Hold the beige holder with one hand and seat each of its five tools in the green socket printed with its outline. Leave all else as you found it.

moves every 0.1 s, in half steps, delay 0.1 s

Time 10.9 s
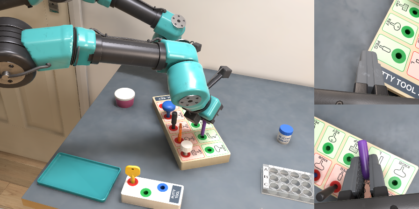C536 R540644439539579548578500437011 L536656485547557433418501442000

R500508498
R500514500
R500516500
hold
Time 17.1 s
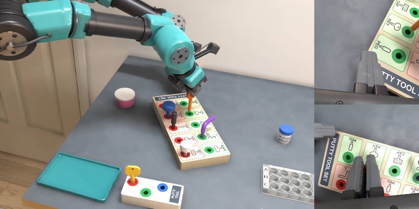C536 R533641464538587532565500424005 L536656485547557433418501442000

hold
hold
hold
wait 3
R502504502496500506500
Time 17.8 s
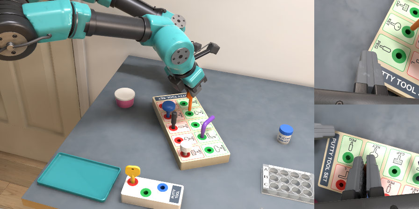C536 R533641464538587532565500424005 L536656485547557433418501442000

R504506502494500510500
R502506500494500506500
hold
R500498500500500500500
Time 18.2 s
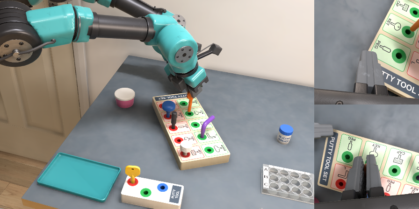C536 R533642464534589529565500424005 L536656485547557433418501442000

hold
hold
R500500500504500494500
R500502500508500490500
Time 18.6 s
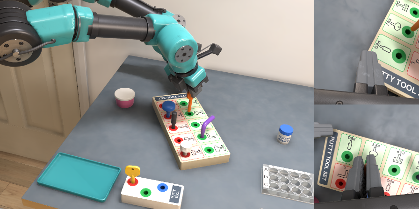C536 R533642464535589530565500424005 L536656485547557433418501442000

R500504498
R500508500
R500510500
R500510500
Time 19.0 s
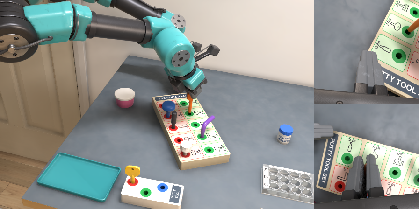C536 R533643464538587532565500424005 L536656485547557433418501442000

R500512500
R500514500
hold
hold
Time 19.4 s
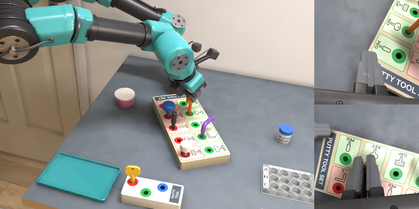C536 R533645464538587532565500424005 L536656485547557433418501442000

R500500500
hold
R500502500
R500510500
R500520500
R500524500
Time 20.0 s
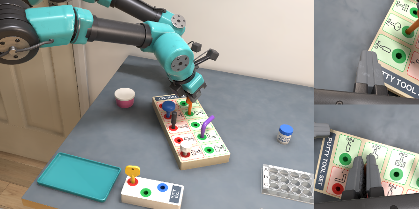C536 R533646464538587532565500424005 L536656485547557433418501442000

R500522500500500500513
R500514500
hold
hold
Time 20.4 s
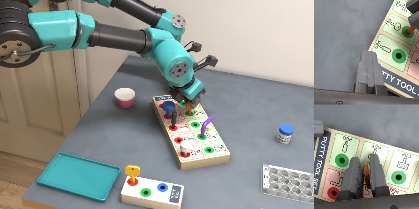C536 R533651464538587532565500424018 L536656485547557433418501442000

hold
hold
hold
hold
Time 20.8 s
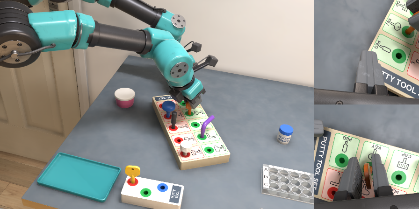C536 R533651464538587532565500424018 L536656485547557433418501442000

R500482500
R498462498502500500507
R486456482502500498500
R473462459502500496500
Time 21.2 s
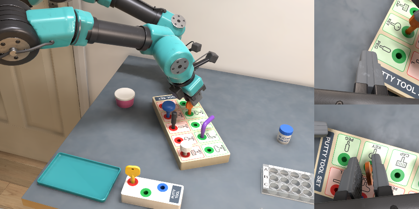C536 R533646464538586533565500424020 L536656485547557433418501442000

R458474439506500494500
R448492431506500492500
R456498441504500494500
R471500459504500496500
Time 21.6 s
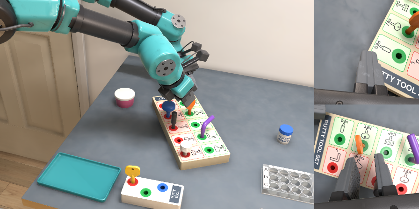C536 R524641452542583536565500424025 L536656485547557433418501442000

R487500480
hold
hold
hold
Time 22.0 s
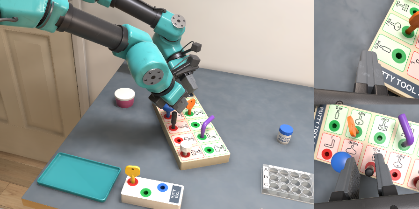C536 R520641446544582537565500424025 L536656485547557433418501442000

R500514500
R500528502
R502538502
R502540500
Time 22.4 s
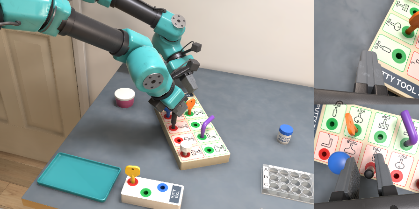C536 R520645447544582537565500424025 L536656485547557433418501442000

R500538498
R500532500
R500516500
hold
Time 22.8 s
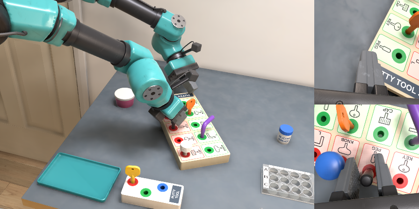C536 R520652447544582537565500424025 L536656485547557433418501442000

R500500500
R500500502500500500475
hold
R500500500
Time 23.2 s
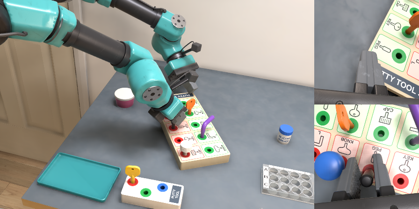C536 R520652447544582537565500424017 L536656485547557433418501442000

hold
hold
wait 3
R500482500
R500460500
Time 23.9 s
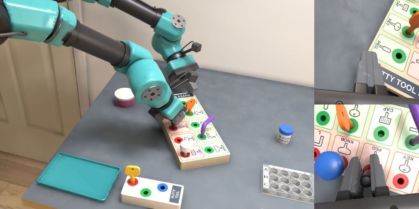C536 R520652447544582537565500424014 L536656485547557433418501442000

R502438502
R504424506
R507424520
R511430538500498500500
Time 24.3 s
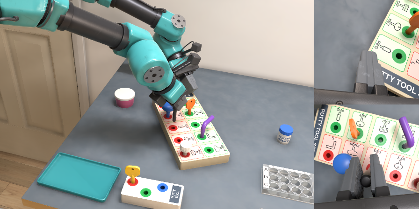C536 R521638448544582537565500424014 L536656485547557433418501442000

R518452565500494500500
R526470585500492500500
R528496593500490500500
R526516589500490500500
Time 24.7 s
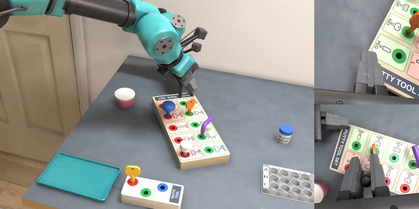C536 R525628463542582539568500427014 L536656485548557433418501442000

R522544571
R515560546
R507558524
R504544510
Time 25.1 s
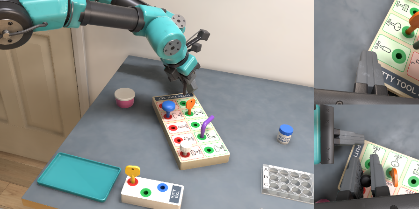C536 R529638477540582540571500430014 L536656485547557433418501442000

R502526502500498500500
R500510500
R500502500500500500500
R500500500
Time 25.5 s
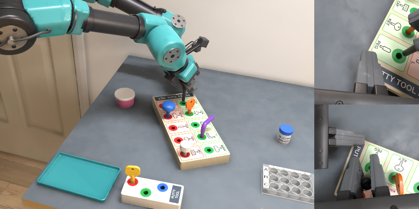C536 R529643477540582541571500430014 L536656485547557433418501442000

hold
R502504502
R502510504
R502512502502500498500
R502508500
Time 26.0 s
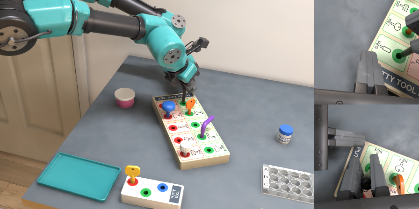C536 R529644478540582541571500430014 L536656485547557433418501442000

R500508500500500500500
R500510500
R500512500
R500514500
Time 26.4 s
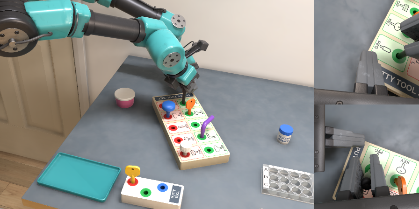C536 R529646478541582541571500430014 L536656485547557433418501442000

hold
R500504500
hold
hold
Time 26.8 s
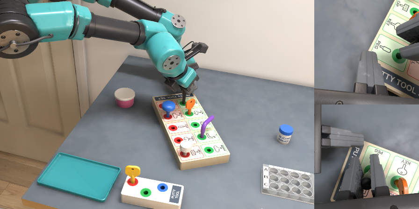C536 R529648478541582541571500430014 L536656485547557433418501442000

R500510500
R500520500
R500526500
R500522500500500500513
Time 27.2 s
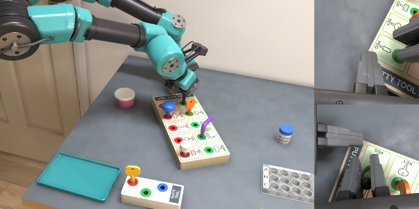C536 R529650478541582541571500430014 L536656485547557433418501442000

R500514500
hold
hold
hold
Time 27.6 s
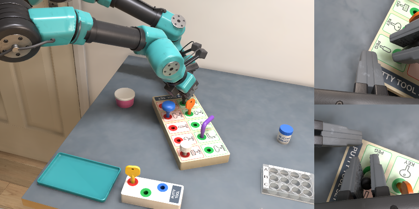C536 R529652478541582541571500430016 L536656485547557433418501442000

hold
hold
hold
hold
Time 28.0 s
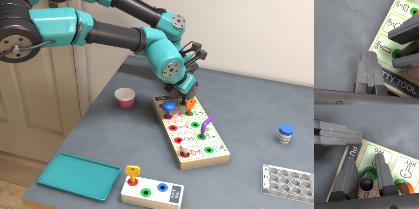C536 R529653478541582541571500430027 L536656485547557433418501442000

R500484500
R500466498500500500527
R498448496
R492442490
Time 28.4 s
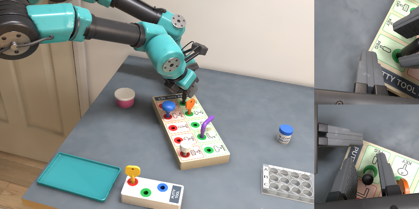C536 R529648478541582541571500430035 L536656485547557433418501442000

R477458467500504500500
R458484443500510502500
R450496429500510502500
R454502435500508500500
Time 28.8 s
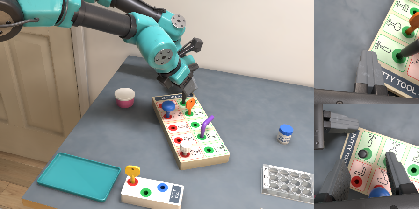C536 R523640469542582539568500427054 L536656485547557433418501442000

R465510451500506500500
R481514475498504502500
R492512490
R498504498500500500500
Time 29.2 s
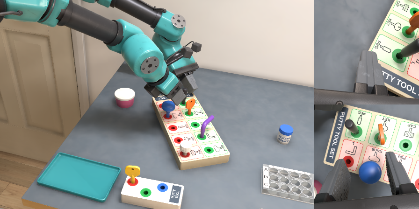C536 R516642460543582537565500424054 L536656485547557433418501442000

hold
hold
hold
R502512500
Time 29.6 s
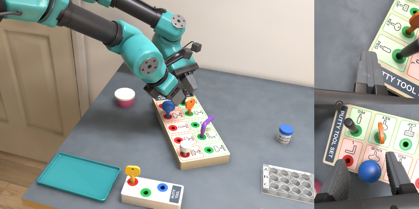C536 R516643460544582537565500424054 L536656485547557433418501442000

R502526500
R502536500
R500538500
R500534500
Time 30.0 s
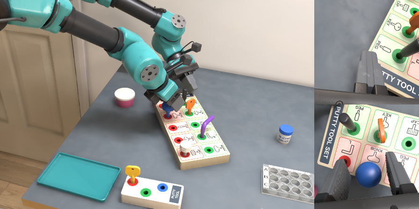C536 R517649460544582537565500424054 L536656485547557433418501442000

R500526500
R500516500
hold
hold
